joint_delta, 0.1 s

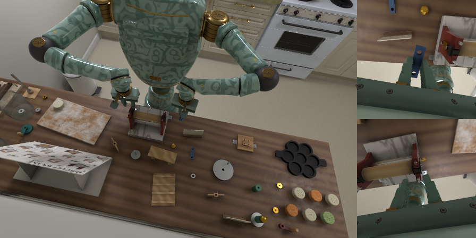R joints 89 30 -101 120 114 -96 117, 325 -85 208, -7 0 -100, 5 -100 -1, 30. L joints 92 47 -109 132 104 -91 104, 311 177 194, -1 1 -100, -16 -99 -1, 17. Torso joints 470. Base. Camera 804 178 1014, -49 -2 -87, -17 98 8

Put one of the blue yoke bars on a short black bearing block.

R500500500501500500500500 L513402511462527508598483 B500500500
